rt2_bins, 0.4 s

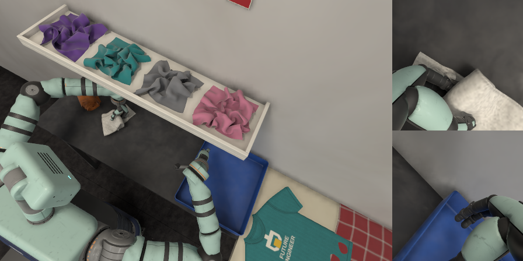R 556 -338 906, 9 1 -100, 100 -1 9, 68, tips 12 -1 105, 18 79 105, 3 79 105. L 566 130 836, -66 33 -68, -61 30 73, 19, tips 12 -24 104, 18 -55 105, 4 -55 105. Base. Camera 238 -366 1776, 45 11 -89, 45 -88 12

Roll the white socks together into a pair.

0 128 128 128 128 128 128 41 128 128 128 128 128 128 128 128 128 135 124 134 117 106 129 161 128 132 128 128 124 128 128 123 128 128 128 128
